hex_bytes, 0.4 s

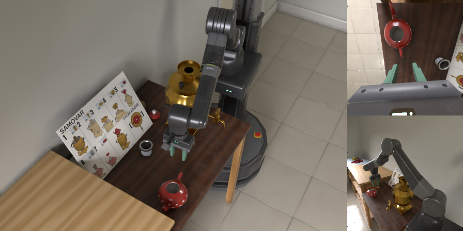R 18 1244 961, 0 100 1, -89 -1 46, 40. Camera 1429, 0 73 69, 100 0 0

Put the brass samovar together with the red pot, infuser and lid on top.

98B73FA6780680B720A1E
